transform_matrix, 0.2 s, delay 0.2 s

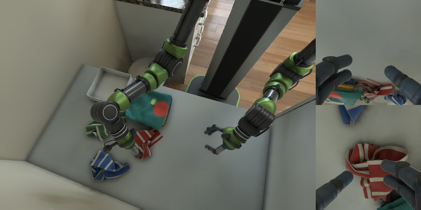R 674 -286 108, 5 9 -100, -48 -87 -10, 39, tips 0 -30 145, 12 26 147, -12 28 147. L 506 6 67, 15 -55 -82, 97 26 0, 44, tips 0 31 146, 12 -30 147, -12 -30 147. Base. Camera 709 -109 831, -32 -20 -93, -43 90 -5
right matrix: 0.878 -0.477 0.050 0.674 -0.479 -0.873 0.086 -0.286 0.002 -0.100 -0.995 0.108; gripper: 0.039; thumb: 0.000 -0.030 0.145; index: 0.012 0.026 0.147; middle: -0.012 0.028 0.147
left matrix: -0.211 0.966 0.149 0.506 0.792 0.258 -0.553 0.006 -0.572 0.001 -0.820 0.067; gripper: 0.044; thumb: 0.000 0.031 0.146; index: 0.012 -0.030 0.147; middle: -0.012 -0.030 0.147
base: 0.000 0.000 0.000

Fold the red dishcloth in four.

right matrix: 0.804 -0.591 0.064 0.670 -0.595 -0.800 0.084 -0.285 0.001 -0.106 -0.994 0.105; gripper: 0.037; thumb: 0.000 -0.028 0.145; middle: -0.012 0.026 0.147
left matrix: -0.211 0.966 0.149 0.507 0.792 0.258 -0.553 0.006 -0.573 0.001 -0.820 0.067; index: 0.012 -0.031 0.147
